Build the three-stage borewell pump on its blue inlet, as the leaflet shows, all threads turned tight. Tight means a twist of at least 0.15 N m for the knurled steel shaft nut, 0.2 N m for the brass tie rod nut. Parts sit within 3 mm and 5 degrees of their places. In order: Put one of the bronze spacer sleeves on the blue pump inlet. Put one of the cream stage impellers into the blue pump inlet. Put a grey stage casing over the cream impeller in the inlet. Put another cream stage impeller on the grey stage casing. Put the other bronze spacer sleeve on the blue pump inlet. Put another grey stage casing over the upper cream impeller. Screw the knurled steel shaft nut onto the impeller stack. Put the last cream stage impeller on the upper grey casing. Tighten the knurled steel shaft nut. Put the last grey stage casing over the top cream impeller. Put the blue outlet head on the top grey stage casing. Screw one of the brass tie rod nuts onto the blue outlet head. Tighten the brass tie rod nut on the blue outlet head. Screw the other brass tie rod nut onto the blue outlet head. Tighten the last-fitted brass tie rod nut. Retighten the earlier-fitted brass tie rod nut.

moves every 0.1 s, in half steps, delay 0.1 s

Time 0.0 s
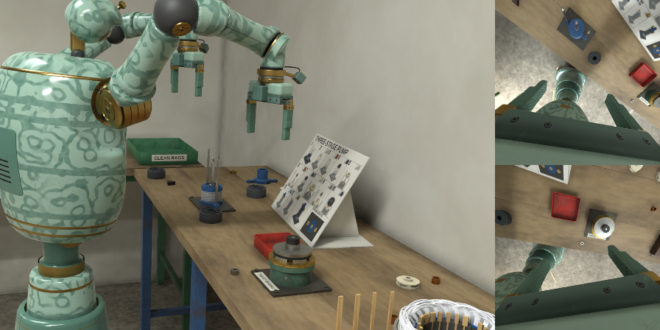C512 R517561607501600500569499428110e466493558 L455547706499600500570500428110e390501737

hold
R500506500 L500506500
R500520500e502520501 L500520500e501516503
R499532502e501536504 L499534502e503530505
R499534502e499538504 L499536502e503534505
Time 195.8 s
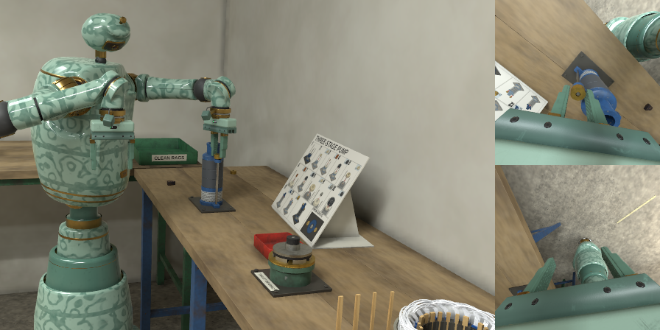C512 R414595638501600500406501466086e348561618 L481599727499600499414500550029e463552798

L499500502502390501500
L499500502500390500500
L499500502500390500500
L500500500500390500500
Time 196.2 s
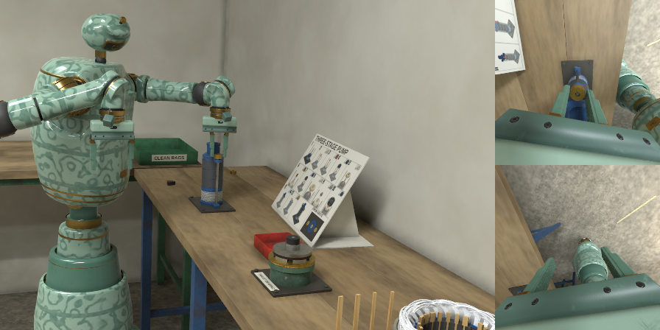C512 R414595638501600500406501466086e348561618 L481599727499600500405499470029e463556797

L498498499500398500500e497528491
L498500499502436501500
L499500502500478500500
hold
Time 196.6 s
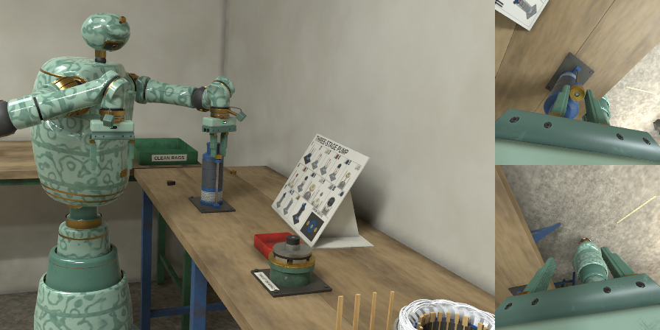C512 R414595637501600500406501466086e348561618 L481599727499600500431499428029e463560796

hold
L500500500500502500470
hold
L500498500500500500500
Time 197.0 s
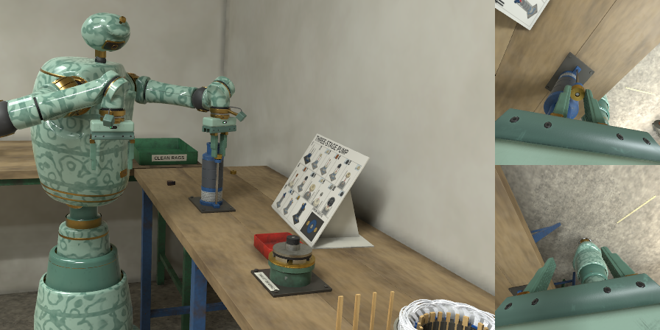C512 R414595638501600500406501466086e348561618 L481599727499600500430499429025e463560796

hold
L500498500500508500500
L500498500500546500500
L500498500500586500500
L500498500500606500500
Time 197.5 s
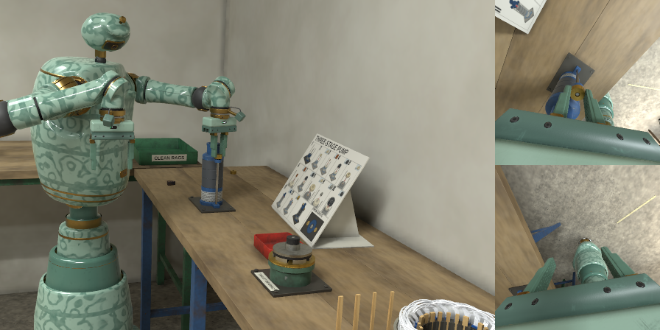C512 R414595638501600500406501466086e348561618 L481599727499600500410499456025e463557796

L500498500500610500500
L500498500500610500500
L500498500498610499500
L500498500498610499500
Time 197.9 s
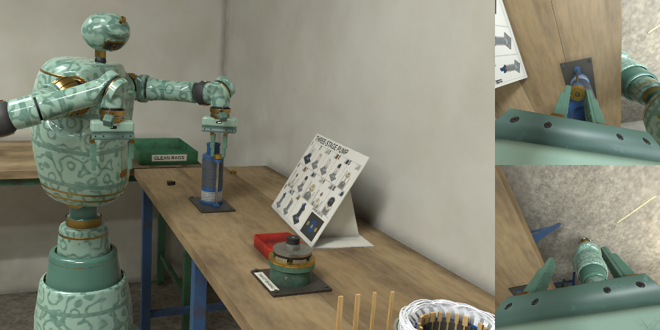C512 R414595638501600500406501466086e348561618 L481599727499600500407499536025e463552797

L500498500500610500500
L500498500501610498500
L500498500499610497500
L500498500498610499500
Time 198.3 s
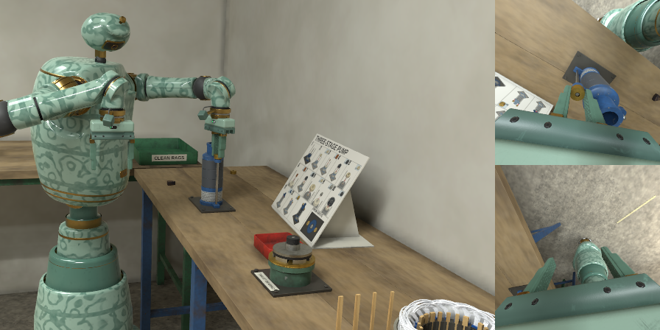C512 R414595638501600500406501466086e348561618 L481599727499600500454499589025e463547798

L500498500498610499500e499488502
L500498500499610497500
L501498498498610499500
L501498498498612499500
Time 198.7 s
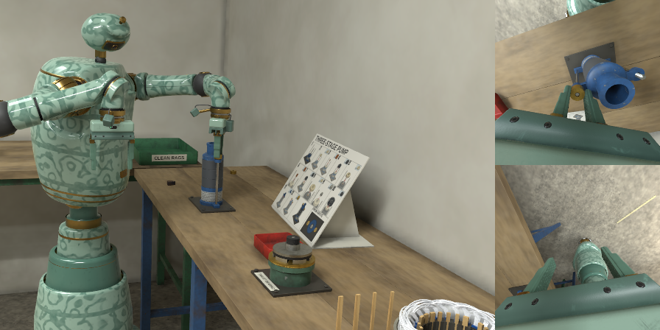C512 R414595638501600500406501466086e348561618 L481599727499600500535500594025e463544797

L501498498498610499500
L501498498498610499500
L501498498498610499500
L501498498498610499500
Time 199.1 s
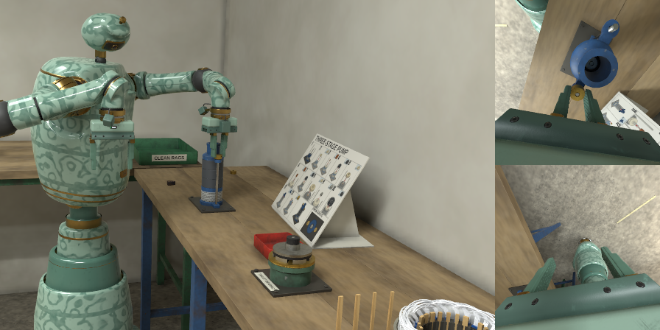C512 R414595638501600500406501466086e348561618 L481600727499600501593501537025e462541797

L501498498498610499500
L501496498498610499500e499496502
L499496497498610499500
L499496497497610501500
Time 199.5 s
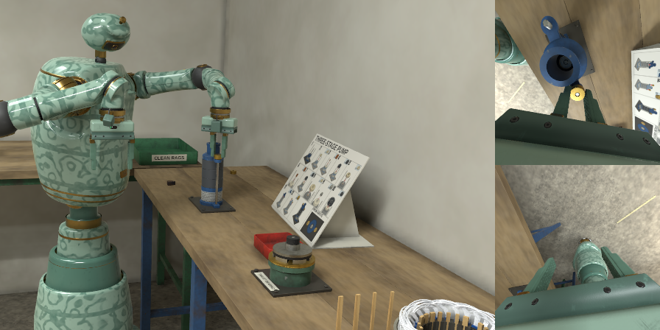C512 R414595638501600500406501466086e348561618 L481600727499600501590501457025e462539797

L499496497498612499500
L498496499498610499500
L498496499500610500500
L498496499500610500500
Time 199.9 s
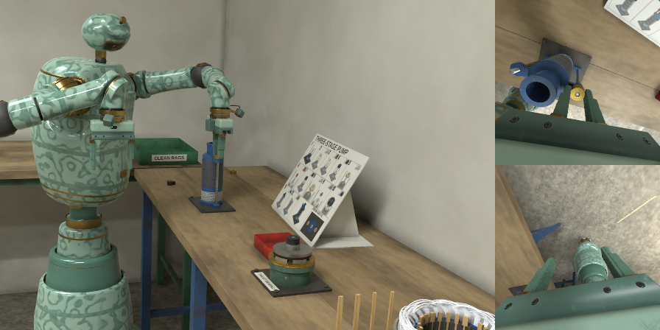C512 R414595638501600500406501466086e348561618 L481600727499600500519500402025e461537797

L498496499498604499510
L498496499498564499505
L500498500500522500500
hold
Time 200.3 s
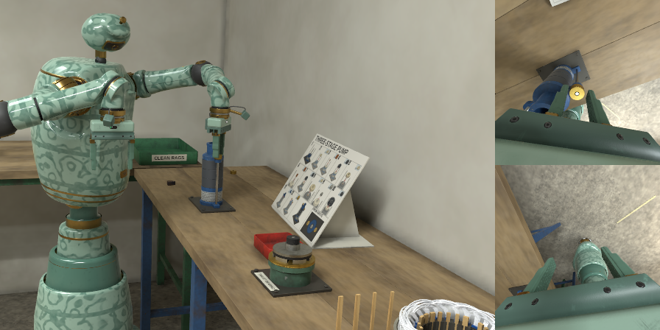C512 R414595638501600500406501466086e348561618 L481599727499600500470499405030e461535796

L499500502500492500500
L499498502500454500500
L499498502502412501500
L500500500502392501500
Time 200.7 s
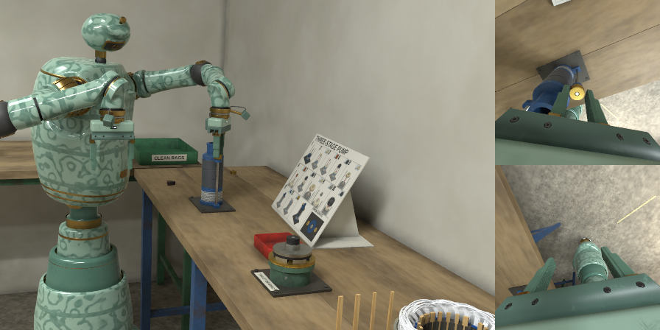C512 R414595638501600500406501466086e348561618 L481599727499600500493500400030e461536796

L498500499500390500500e503512503
L498500499500390500500
L499500502500390500500
L500498500500390500500
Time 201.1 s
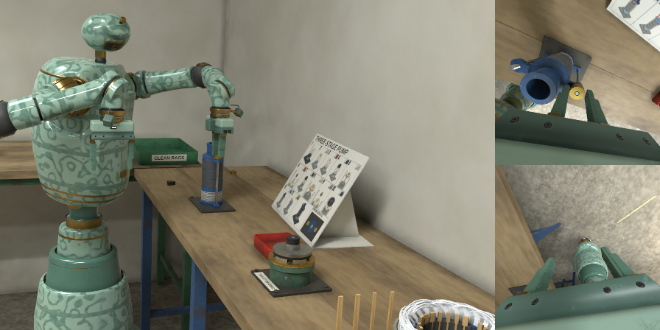C512 R414595638501600500406501466086e348561618 L481599727499600500569501427030e461538797

L500498500500390500500
L497500501502390501500e503518503
L497500501502390501500
L500500500500390500500
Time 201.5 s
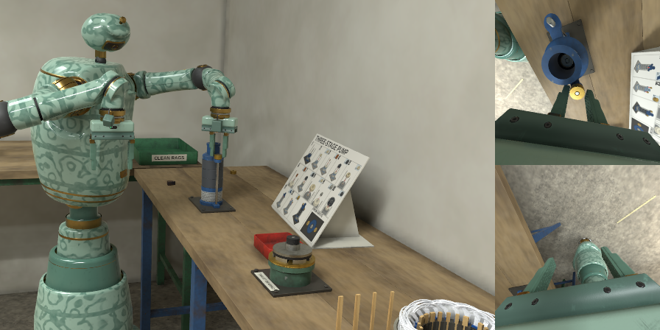C512 R414595638501600500406501466086e348561618 L481599727499600500599501512030e462541797

L500498500500390500500
L497500501500390500500
L500500500500390500500
L500500500502390501500
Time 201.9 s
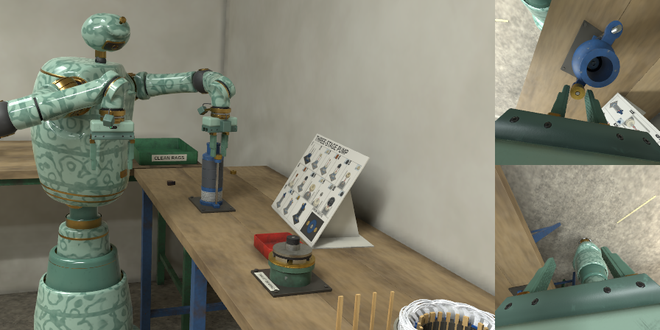C512 R414595638501600500406501466086e348561618 L481599727499600499566501575030e463544798

L500498500502390501500
L498498499500390500500
L497500501500390500500
L499500502502390501500e501522498
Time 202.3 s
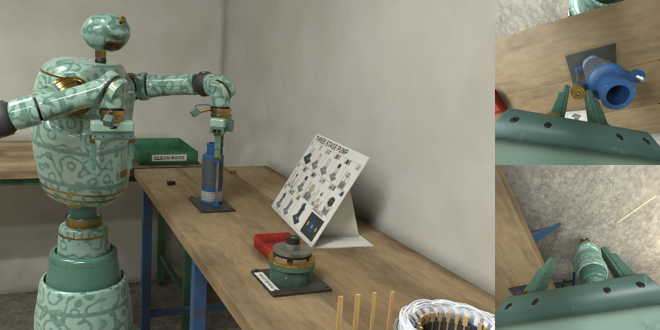C512 R414595638501600500406501466086e348561618 L481599727499600499489501599030e463547798

L500498500502390501500
L498500499500390500500
L499500502500390500500
L499500502502390501500
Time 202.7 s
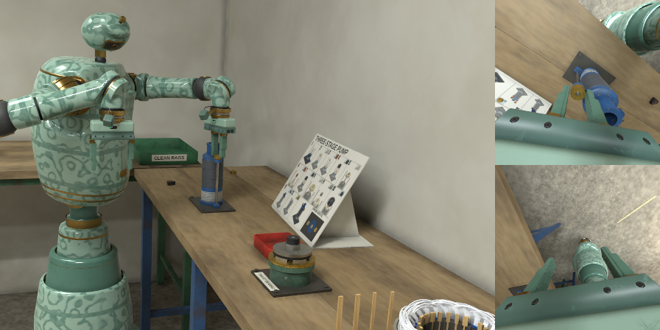C512 R414595637501600500406501466086e348561618 L481599727499600499419500559030e463551798

L500500500502390501500
L498500499500390500500
L499498502500390500500
L499498502500390500500
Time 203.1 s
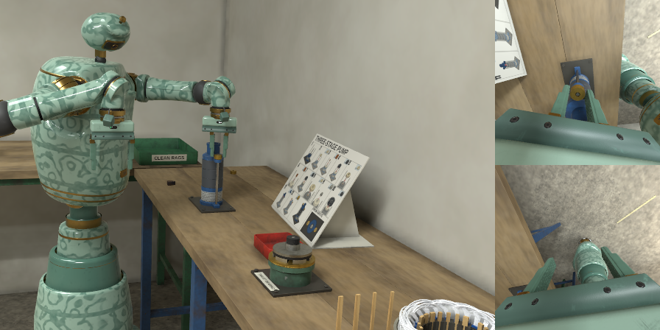C512 R414595637501600500406501466086e348561618 L481599727499600499402499480030e463555797

L500500500500398500500e498526493
L498500499502436501500
hold
L499498502500498500500
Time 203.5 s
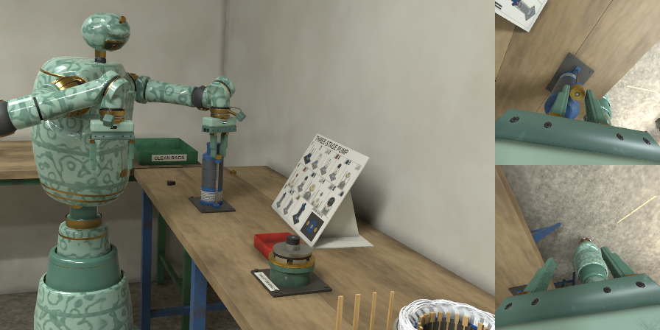C512 R414595638501600500406501466086e348561618 L481599727499600500430499428030e463558796

L499500502
L500500500500500500470
hold
hold
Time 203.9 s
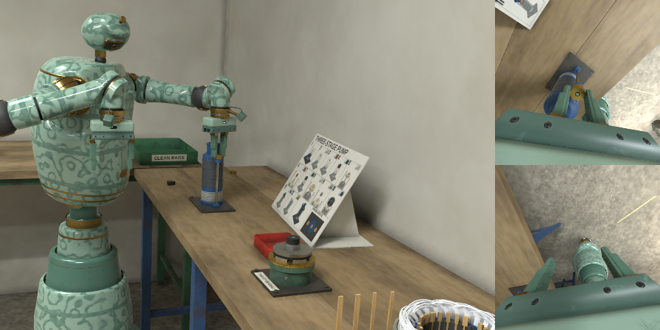C512 R414595638501600500406501466086e348561618 L481599727499600500431499428025e463558796

hold
L500500500500508500500
L500500500498548499500
L500500500498588499500
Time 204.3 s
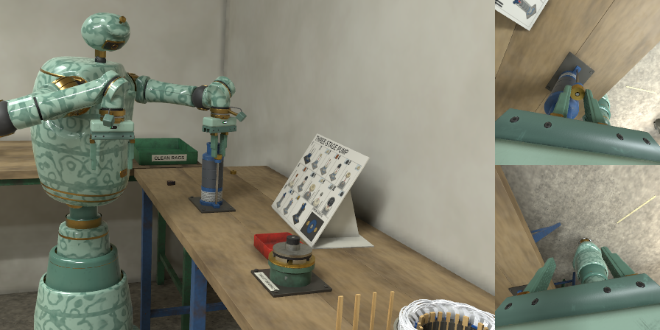C512 R414595638501600500406501466086e348561618 L481599727499600500421499439025e463558796

L500500500500606500500
L500498500500610500500
L500498500500610500500
L500498500498610499500
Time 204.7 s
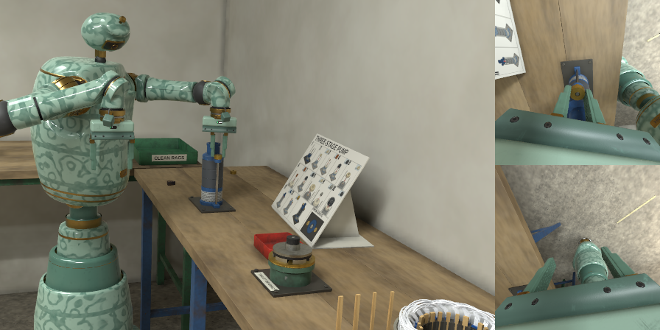C512 R414595638501600500406501466086e348561618 L481599727499600500401499516025e463552797

L500498500498610499500
L500498500499610497500
L500498500499610497500e501484498
L500498500499610497500
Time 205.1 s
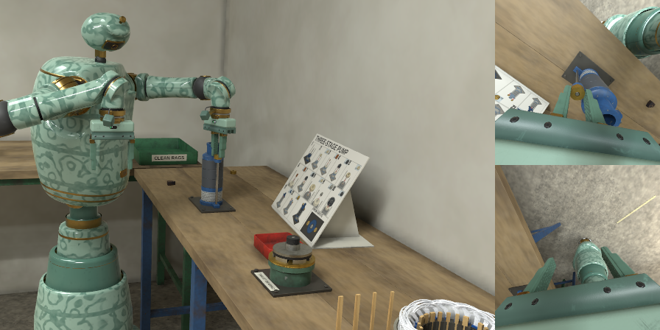C512 R414595638501600500406501466086e348561618 L481599727498600500445499584025e463548798

L500498500499610497500
L500498500498610499500
L500498500498612499500
L500498500498610499500
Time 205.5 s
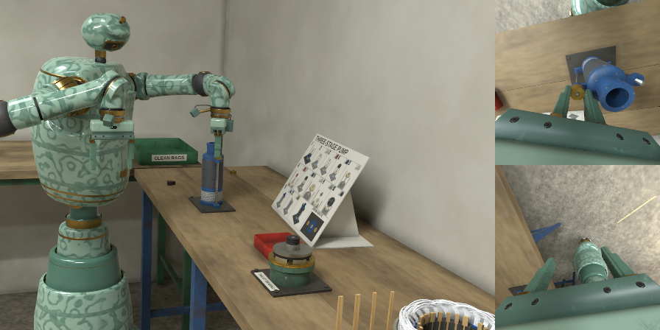C512 R414595638501600500406501466086e348561618 L481599727499600500526500597025e463544797

L501498498498608499500
L501498498498610499500e498490499
L501498498498610499500
L501498498498612499500
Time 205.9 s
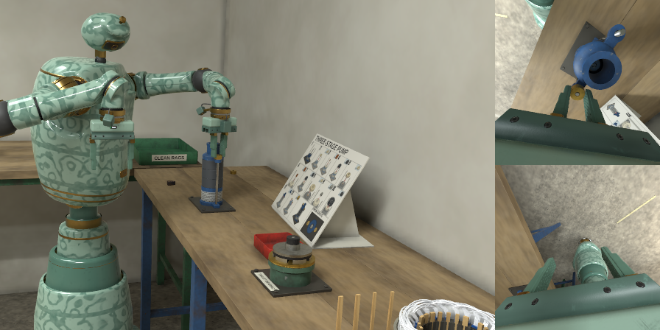C512 R414595638501600500406501466086e348561618 L481599727499600501588501547025e462541797

L501498498498610499500
L501498498497610501500
L501498498497610501500
L499498497498610499500
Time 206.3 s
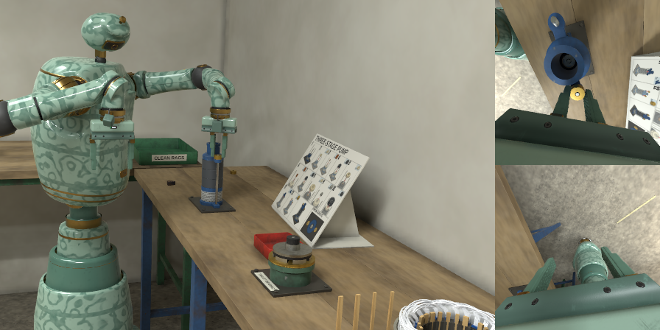C512 R414595638501600500406501466086e348561618 L481600727499600500594501466025e461539797

L498496499498610499500
L498496499498610499500e501496498
L498496499498610499500
L498496499498610499500
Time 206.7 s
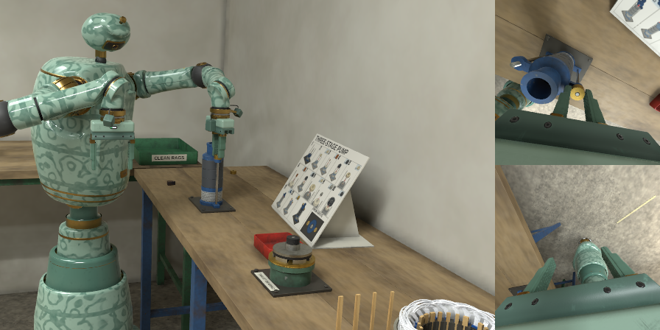C512 R414595638501600500406501466086e348561618 L481600727499600500539501408025e461537797

L498496499498610499500
L498496499498602499500
L498496499498564499500
L498496499500524500500
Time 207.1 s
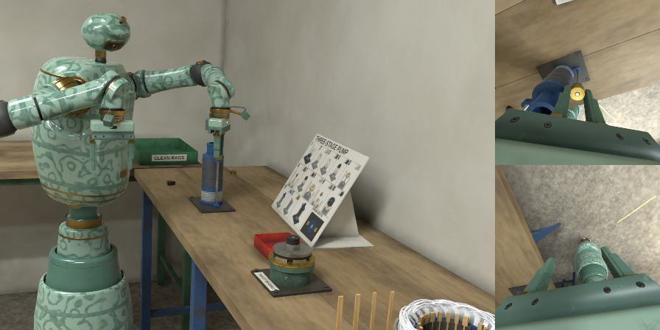C512 R414595638501600500406501466086e348561618 L481600727499600500472500404025e461535796

hold
hold
L498496499500500500510
L498496499500500500506
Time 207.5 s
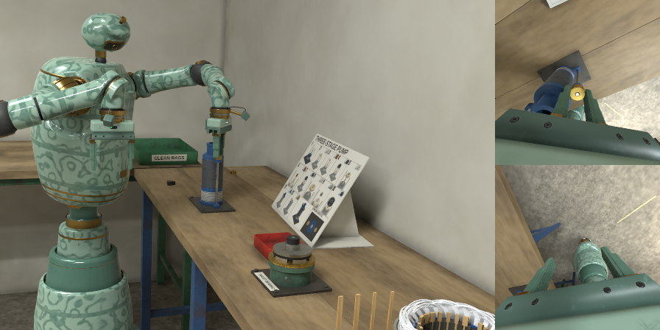C512 R414595638501600500406501466086e348561618 L481600727499600500469500405030e461535796

hold
hold
hold
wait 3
L499484502500494500500
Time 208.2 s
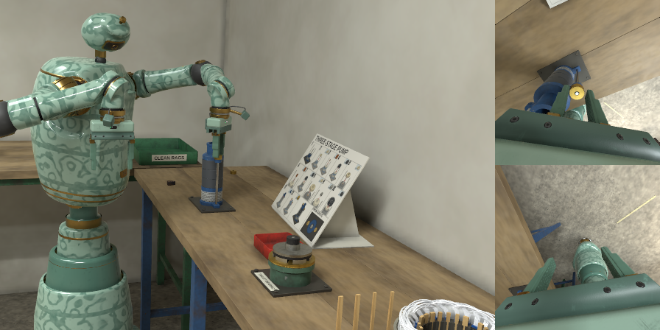C512 R414595638501600500406501466086e348561618 L481599727499600500470500405031e461535796

L499466502500490500500
L499446502501484498500
L501436509501480498517
L502452534500478500500
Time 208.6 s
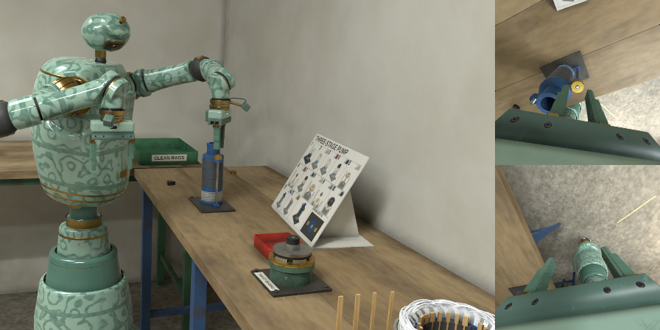C512 R414595637501600500406501466086e348561618 L481589728500600500480500402039e459529797

L504476562500478500500
L505492585500474500500
L506498602500470500500
L504502606500470500500
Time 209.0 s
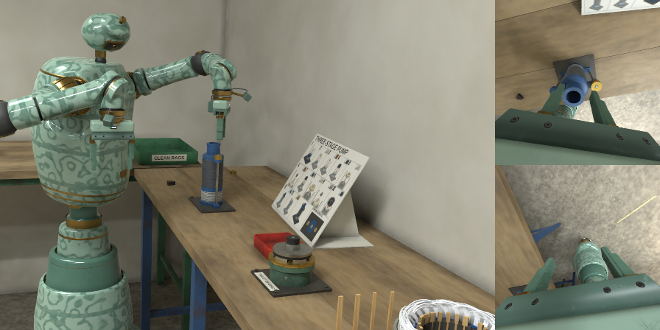C512 R414595638501600500406501466086e348561618 L482586745501600500500500400048e460526814

L504504608499470502500
L504518606501470503500e488518597
L505532604502470501500
L506538602502470501500
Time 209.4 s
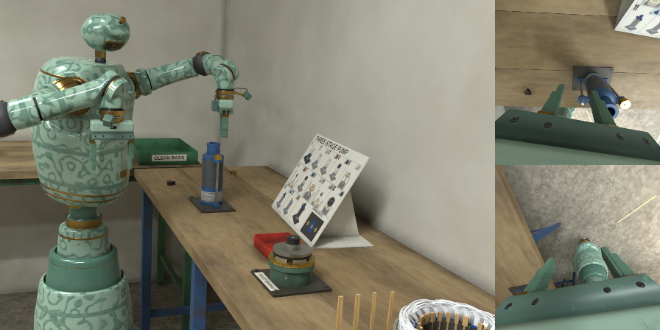C512 R414595638501600500406501466086e348561618 L484591771501600500525500403048e457530836

L506536600502470501500
L504538600500470500500
L504540600500470500500
L504538600502470501500
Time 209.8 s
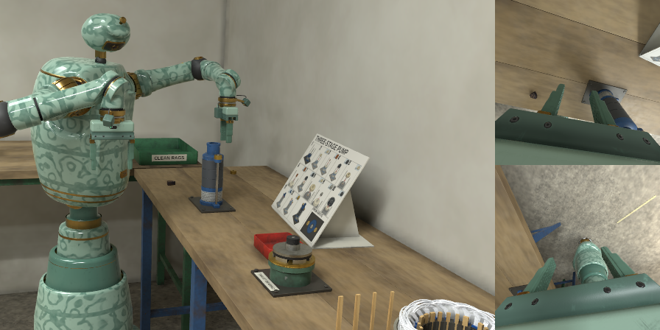C512 R414595638501600500406501466086e348561618 L485598790501600500544499410048e451535854

L504538600502470501500
L504538600502470501500
L504538600500470500500
L506538600500470500500
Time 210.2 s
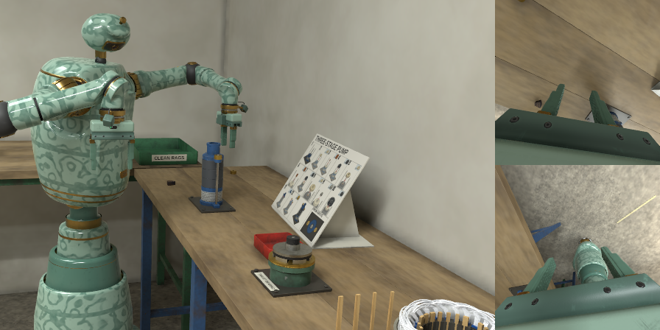C512 R414595638501600500406501466086e348561618 L486607812500600500564500423048e441542868

L506536600502472501500
L505536598502470501500
L505538598500470500500
L506538600500470500500
